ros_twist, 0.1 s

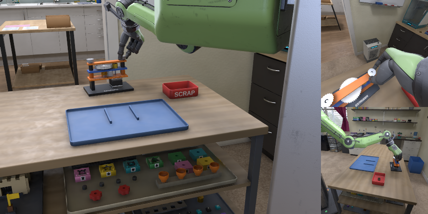R 641 -501 987, 38 12 -92, 7 -99 -11, 14, tips 15 26 125, 16 66 125, 6 44 62, -10 43 56. Base. Camera -136 445 1245, 51 -78 -36, -84 -54 -1

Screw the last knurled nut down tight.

twist: {linear: {x: 0.007, y: -0.001, z: 0.001}, angular: {x: -0.30, y: 0.99, z: 1.46}}
gripper: {position: 0.018}
thumb: {thumb_x: 0.000, thumb_y: -0.021, thumb_z: -0.004}
index: {index_x: 0.000, index_y: 0.014, index_z: 0.001}
middle: {middle_x: 0.000, middle_y: -0.005, middle_z: 0.015}
ring: {ring_x: 0.000, ring_y: -0.005, ring_z: 0.010}
cmd_vel: {linear: {x: 0.000, y: 0.000}, angular: {z: 0.00}}
